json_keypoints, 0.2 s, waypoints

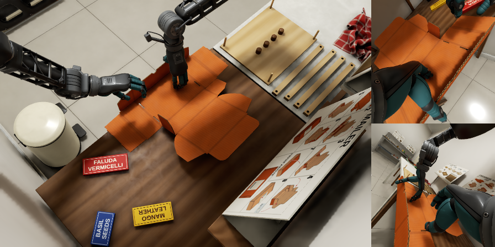R 32 -242 116, 26 42 -87, 23 84 48, 45, tips 15 17 124, 21 77 125, 4 77 125, -13 78 122. L -24 -63 36, -32 3 -95, -94 11 32, 96, tips 15 11 123, 21 -103 125, 4 -105 125, -12 -105 122. Base. Camera 580 -443 1079, -34 27 -90, 53 84 5
{"right": {"points": [1.0, -292.8, 219.8, 24.3, -269.4, 100.0, 39.6, -214.5, 131.3], "thumb": [14.8, 16.8, 124.2], "index": [20.9, 76.6, 125.1], "middle": [4.0, 76.8, 125.4], "ring": [-12.5, 77.6, 122.0]}, "left": {"points": [14.8, -66.6, 149.4, -78.1, -56.4, 54.5, 31.0, -68.7, 17.2], "thumb": [15.2, 10.9, 122.9], "index": [21.1, -103.0, 125.1], "middle": [4.2, -105.4, 125.2], "ring": [-12.4, -105.3, 121.8]}, "base": [0.0, 0.0, 0.000]}

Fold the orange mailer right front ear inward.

{"right": {"points": [-24.1, -303.6, 220.9, 0.4, -279.7, 101.4, 25.1, -229.4, 134.2], "thumb": [14.6, 16.3, 124.3], "index": [20.9, 76.0, 125.1], "middle": [4.0, 76.2, 125.4], "ring": [-12.5, 77.8, 122.0]}, "left": {"points": [13.0, -65.4, 144.3, -82.4, -54.7, 51.8, 25.7, -67.4, 11.6], "thumb": [14.7, 10.7, 123.0], "index": [21.2, -104.9, 124.9], "middle": [4.9, -100.7, 126.3], "ring": [-12.4, -105.5, 121.8]}}
